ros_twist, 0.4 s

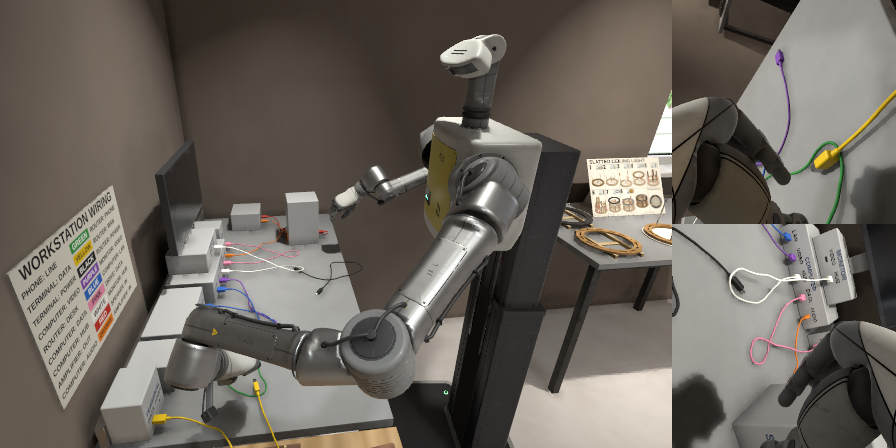R 362 -497 142, 26 -46 -85, 87 50 0, 19, tips 15 26 134, 16 76 135, 7 47 80, -11 44 71. L 616 268 81, 32 -44 -83, 81 58 0, 16, tips 15 -28 134, 16 -74 136, 7 -47 80, -11 -43 71. Base. Camera 403 925 776, -2 -91 -42, -100 2 1

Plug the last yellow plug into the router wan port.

right_twist: {linear: {x: 0.000, y: 0.000, z: 0.000}, angular: {x: 0.00, y: 0.00, z: 0.00}}
right_gripper: {position: 0.019}
right_thumb: {thumb_x: 0.000, thumb_y: 0.000, thumb_z: 0.000}
right_index: {index_x: 0.000, index_y: 0.000, index_z: 0.000}
right_middle: {middle_x: 0.000, middle_y: 0.000, middle_z: 0.000}
right_ring: {ring_x: 0.000, ring_y: 0.000, ring_z: 0.000}
left_twist: {linear: {x: -0.080, y: -0.041, z: -0.024}, angular: {x: 0.00, y: -0.01, z: -0.53}}
left_gripper: {position: 0.016}
left_thumb: {thumb_x: 0.000, thumb_y: 0.000, thumb_z: 0.000}
left_index: {index_x: 0.000, index_y: 0.000, index_z: 0.000}
left_middle: {middle_x: 0.000, middle_y: 0.000, middle_z: 0.000}
left_ring: {ring_x: 0.000, ring_y: 0.000, ring_z: 0.000}
cmd_vel: {linear: {x: 0.000, y: 0.000}, angular: {z: 0.000}}
